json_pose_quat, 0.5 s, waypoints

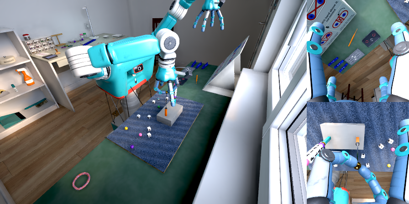R 513 -251 177, 0 1 -100, -67 -74 -1, 8, tips 0 -11 110, 82 0 119, 0 11 110, -80 0 120. L 521 162 368, 0 0 -100, 0 -100 0, 126, tips 0 73 123, 73 0 123, 0 -73 123, -73 0 123. Base. Camera 767 -692 514, -48 64 -60, 82 57 -5
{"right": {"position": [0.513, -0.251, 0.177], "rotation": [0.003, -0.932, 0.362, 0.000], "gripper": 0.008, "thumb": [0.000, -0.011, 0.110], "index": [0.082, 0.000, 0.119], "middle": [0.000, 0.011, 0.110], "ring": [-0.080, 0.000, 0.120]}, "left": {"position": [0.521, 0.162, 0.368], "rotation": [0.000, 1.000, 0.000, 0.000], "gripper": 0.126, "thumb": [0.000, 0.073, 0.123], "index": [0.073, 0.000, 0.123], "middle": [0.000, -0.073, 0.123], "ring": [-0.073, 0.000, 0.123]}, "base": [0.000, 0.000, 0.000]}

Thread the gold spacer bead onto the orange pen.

{"right": {"position": [0.513, -0.251, 0.136], "rotation": [0.002, -0.933, 0.361, 0.001], "gripper": 0.000, "thumb": [0.000, -0.009, 0.109], "middle": [0.000, 0.008, 0.108], "ring": [-0.079, 0.000, 0.120]}, "left": {"position": [0.522, 0.162, 0.368]}}
